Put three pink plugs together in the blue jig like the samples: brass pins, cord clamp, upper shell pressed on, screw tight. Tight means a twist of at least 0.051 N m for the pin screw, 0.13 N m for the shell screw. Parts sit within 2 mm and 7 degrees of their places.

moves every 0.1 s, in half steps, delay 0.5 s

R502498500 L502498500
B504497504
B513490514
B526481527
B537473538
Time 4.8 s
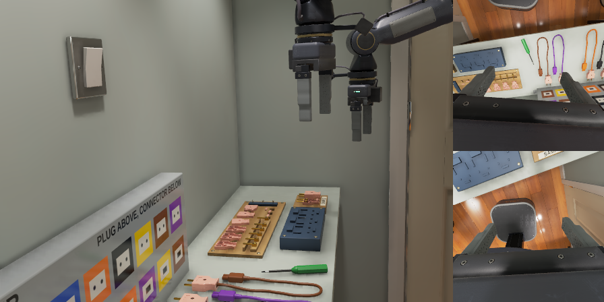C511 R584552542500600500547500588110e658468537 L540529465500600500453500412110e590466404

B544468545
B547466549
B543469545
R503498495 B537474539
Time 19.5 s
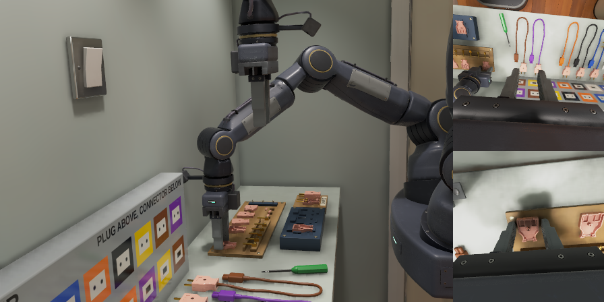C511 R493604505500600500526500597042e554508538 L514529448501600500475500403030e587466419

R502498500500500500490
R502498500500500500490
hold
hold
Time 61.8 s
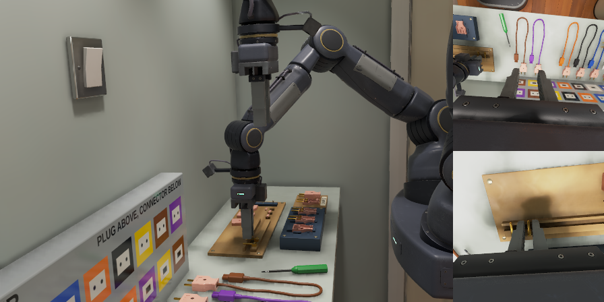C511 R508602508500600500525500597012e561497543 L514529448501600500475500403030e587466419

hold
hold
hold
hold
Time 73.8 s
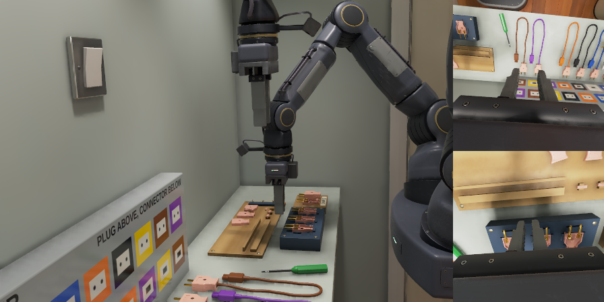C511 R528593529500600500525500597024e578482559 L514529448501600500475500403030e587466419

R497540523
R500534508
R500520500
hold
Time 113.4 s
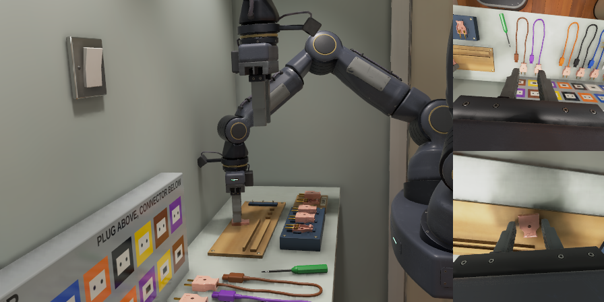C511 R503602544500600500505500600042e565498565 L514529448501600500475500403030e587466419

R502512502
hold
hold
R502500500498500500460
R502500500498500500460
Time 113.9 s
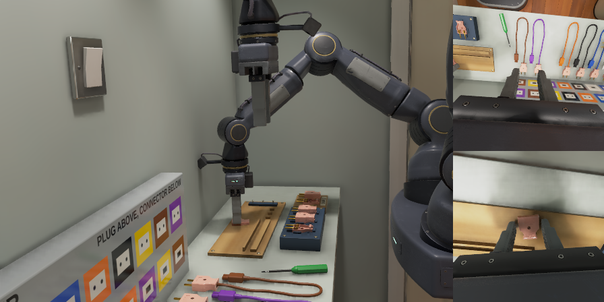C511 R503603544500600500505500600042e564499565 L514529448501600500475500403030e587466419

R502498500500500500460
R502498500
R502498500500500500465
hold
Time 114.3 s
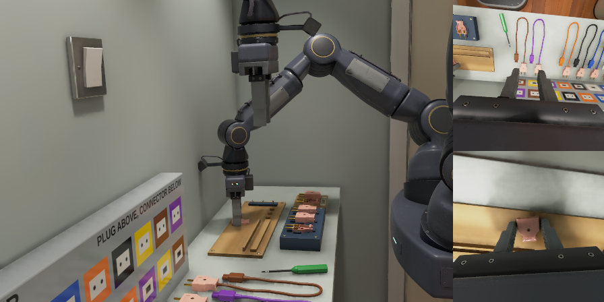C511 R503604544500600500505500600042e564500565 L514529448501600500475500403030e587466419

hold
hold
hold
hold
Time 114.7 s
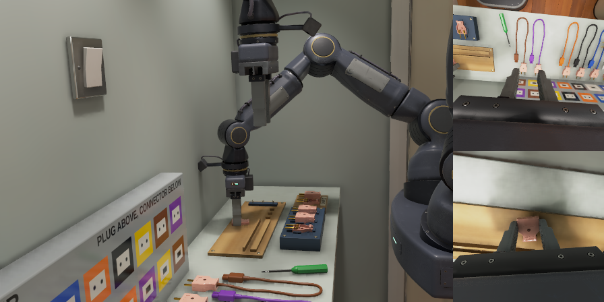C511 R503604544500600500505501600035e564500565 L514529448501600500475500403030e587466419

hold
R502478502e506496507
R504456499
R512440491500502500500
R526438478500504500500
R548456459500508500500
R569476440500510500500
R580492429500512498500
R582496424500512498500
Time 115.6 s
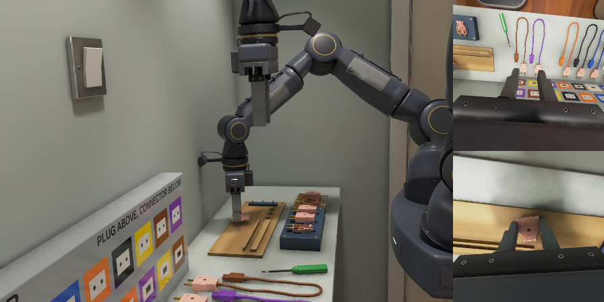C511 R503599544500600500505500600035e567496565 L514529448501600500475500403030e587466419

R582498424500514500500
R584498426500514500500
R577500434500512500500
R562502447500508498500
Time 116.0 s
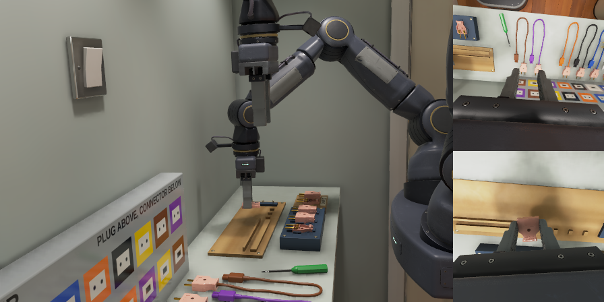C511 R514591534499600500511500599035e574487561 L514529448501600500475500403030e587466419

R539510465500506498500e499496486
R521516483
R509514494
R504508499
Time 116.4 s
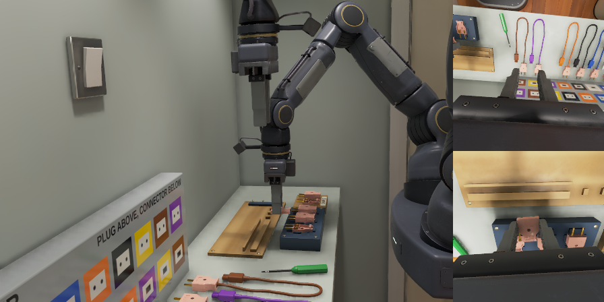C511 R531591518500600500521500598035e579480553 L514529448501600500475500403030e587466419

hold
hold
hold
hold
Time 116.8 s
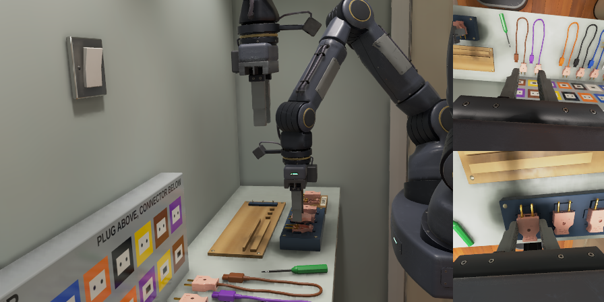C511 R538593511501600500525500597035e578480550 L514529448501600500475500403030e587466419

hold
R502504500498502502500
R502508500
R502510500
R502508500
R502506502
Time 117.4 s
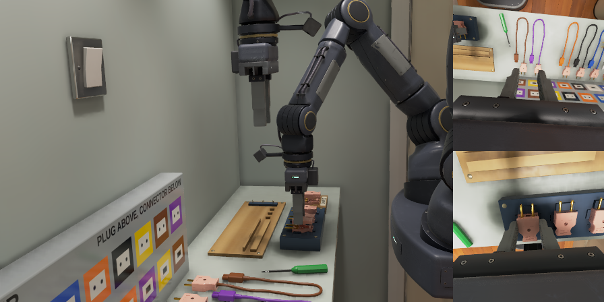C511 R538594511500600500525500597035e578480550 L514529448501600500475500403030e587466419

R502506502
R502508502
R500508500
R502510500
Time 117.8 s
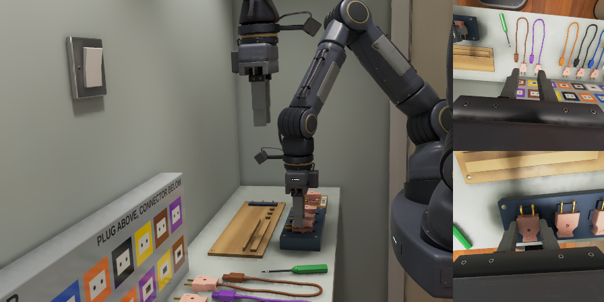C511 R538596511500600499525501597035e577480549 L514529448501600500475500403030e587466419

R502512500
hold
hold
R502506502500500500510
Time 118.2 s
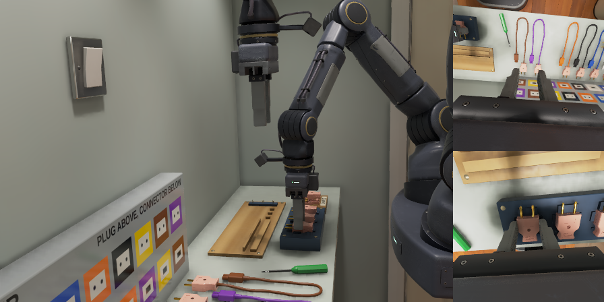C511 R538597511500600500525501597035e576481549 L514529448500600500475500403030e587466419

R502500502500500500507
hold
hold
R502498500
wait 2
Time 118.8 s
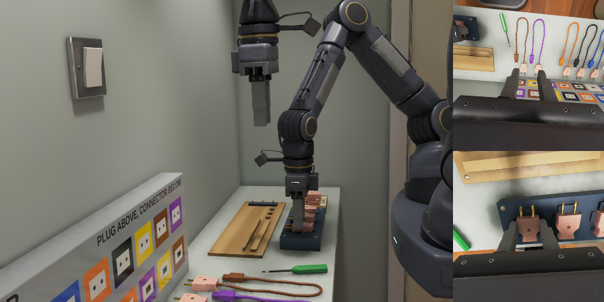C511 R538597511500600500525500597035e576481549 L514529448501600500475500403030e587466419

hold
hold
hold
R501484504
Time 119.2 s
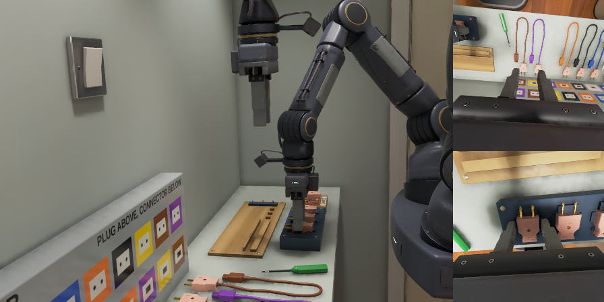C511 R538597511500600500525500597042e576481549 L514529448501600500475500403030e587466419

R500470510
R498474529
R497488550500500500472
R493496577
R490498594
R488498603
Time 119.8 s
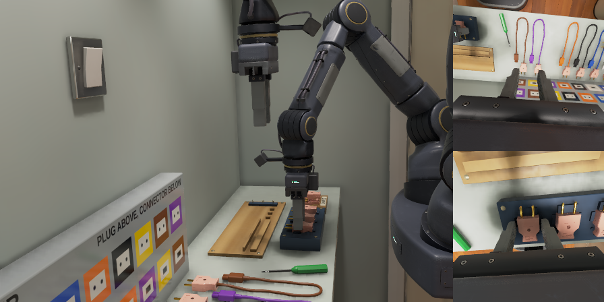C511 R538595511500600500525500597042e578480550 L514529448501600500475500403030e587466419

R487498607
R489500605
R488500603
R489500605
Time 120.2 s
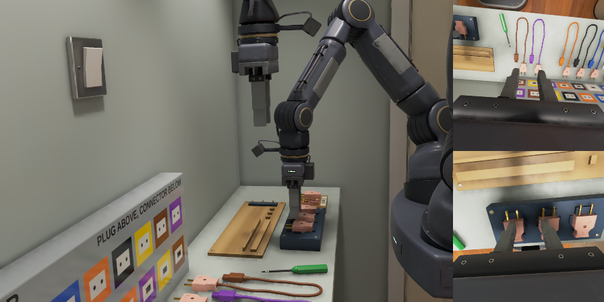C511 R537593524500600500525500597030e582479559 L514529448501600500475500403030e587466419

R489498605
R488500603
R489502599
R490510584
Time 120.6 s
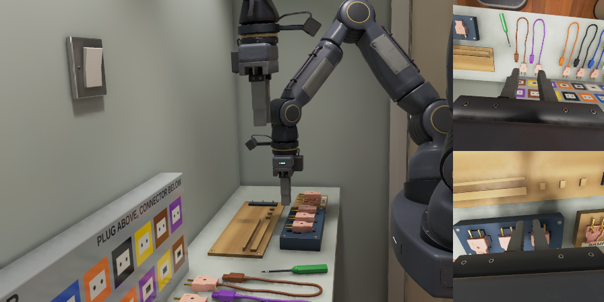C511 R534593546500600499525501597014e587480569 L514529448501600500475500403030e587466419

R494518565
R496526536e489522523
R499530513
R500522502
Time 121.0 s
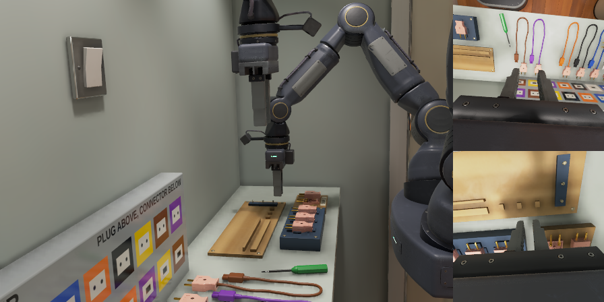C511 R531593568500600499525501597014e590482578 L514529448501600500475500403030e587466419

hold
hold
hold
hold
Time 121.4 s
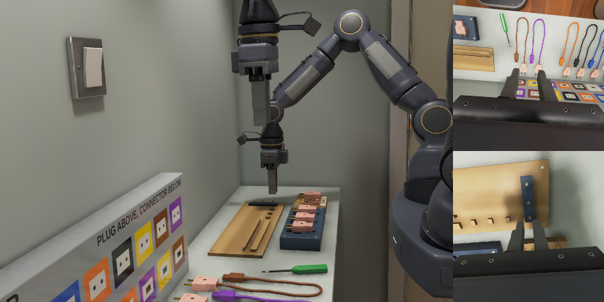C511 R530597580500600499525501597014e588486583 L514529448501600500475500403030e587466419

R504504499
R504510499
R504514499
R502512500
hold
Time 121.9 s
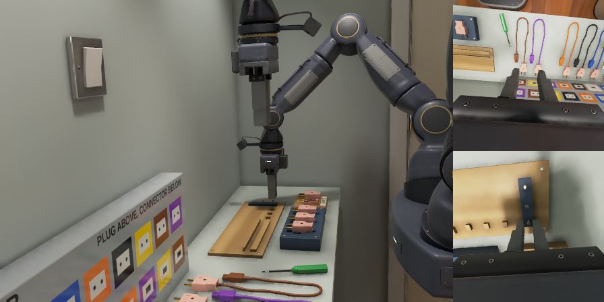C511 R530599580500600500525500597014e587487583 L514529448501600500475500403030e587466419

R502500500
R502498500500500500486
hold
hold
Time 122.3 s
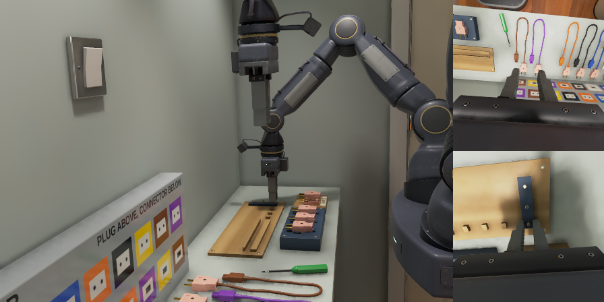C511 R530602580500600500525500597014e586488583 L514529448501600500475500403030e587466419

hold
hold
hold
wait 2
R502480500
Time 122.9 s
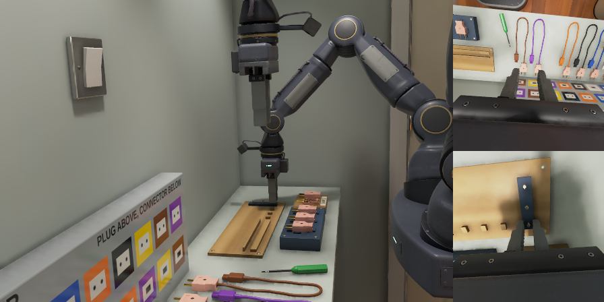C511 R530602580500600500525500597011e586488583 L514529448501600500475500403030e587466419

R502460498
R502444483500498498500
R507444466501496496500
R511458438501494494500
R514478415500492490500
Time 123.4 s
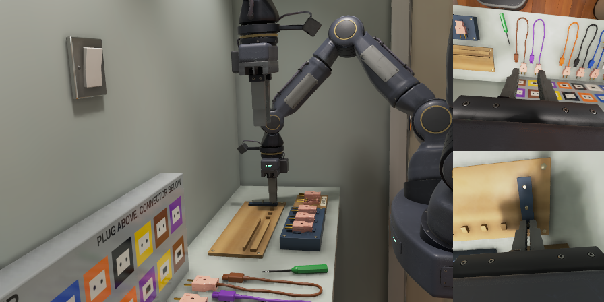C511 R530602580500600500525500597004e587487583 L514529448501600500475500403030e587466419

R517492400497492488500
R517498394497492488500
R517498394498492490500
R516498396500490490500
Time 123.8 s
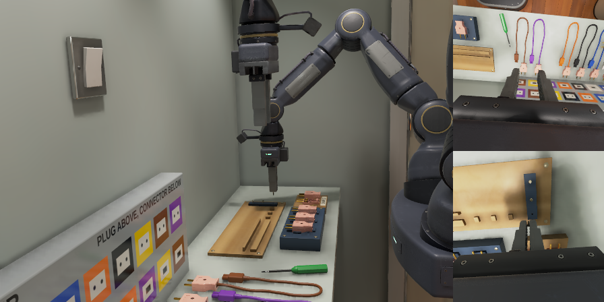C511 R531591575502600500524500597004e590482579 L514529448501600500475500403030e587466419

R516500396499490488500
R516498396497492488500
R518498396497492488500
R518498398497490488500e462518459
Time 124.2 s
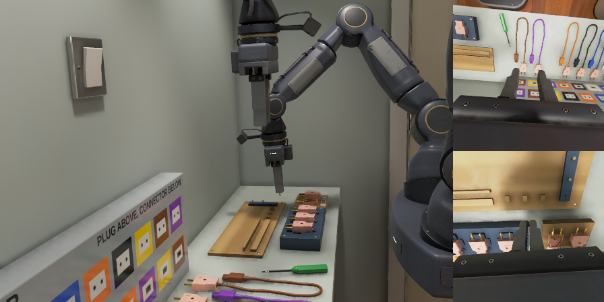C511 R534589554510600499518499598004e585481571 L514529448501600500475500403030e587466419

R514498409498492490500
R512500426498494492500
R509502447499496494500
R506506470
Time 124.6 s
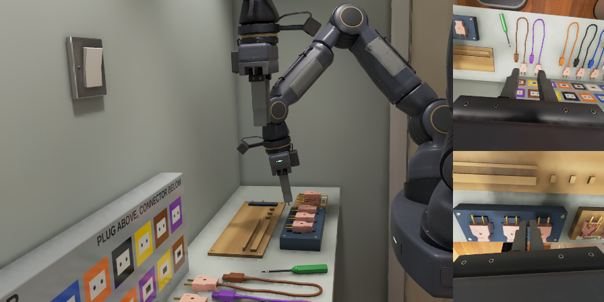C511 R537589531518598499511499599004e578483561 L514529448501600500475500403030e587466419

R504506489
R503504497
R502502502
hold
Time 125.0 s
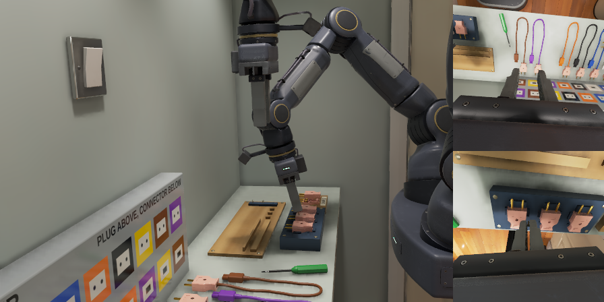C511 R539589513525597500505499600004e572486554 L514529448501600500475500403030e587466419

R502500502500498500500
hold
hold
hold
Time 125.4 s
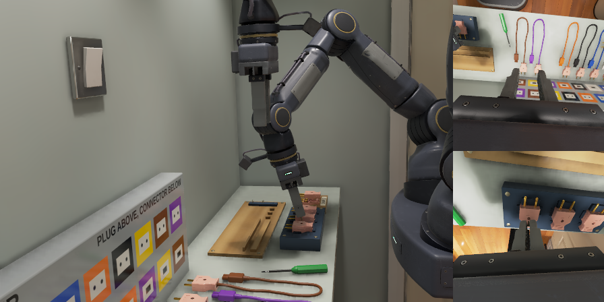C511 R539591510526597500505499600004e571487553 L514529448501600500475500403030e587466419

hold
R500504502
R500508502
R500508502
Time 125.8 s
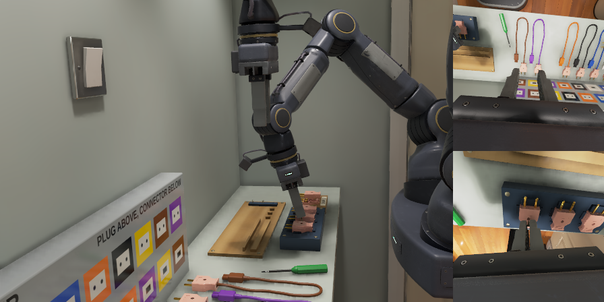C511 R540591510526597500504499600004e571487553 L514529448501600500475500403030e587466419

R502508500
hold
R504502501
R502502502
hold
R500500500
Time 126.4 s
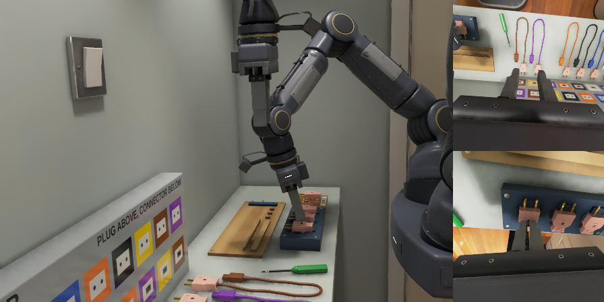C511 R539592511526597500504499600004e570488552 L514529448501600500475500403030e587466419

hold
R500500502498500502500
hold
R500498502501502504500
